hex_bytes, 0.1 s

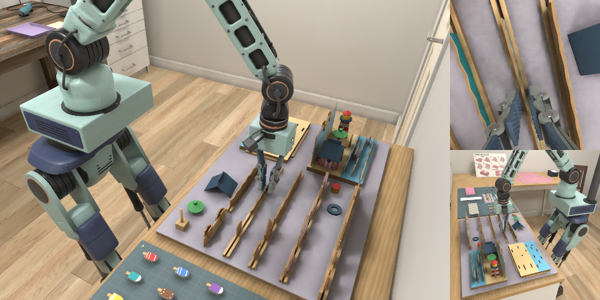R 113 616 676, 0 100 0, -88 0 47, 14. Base. Camera 662, 0 60 80, 100 -1 0

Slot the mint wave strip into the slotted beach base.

7FF8017F7800800800FFF800800800
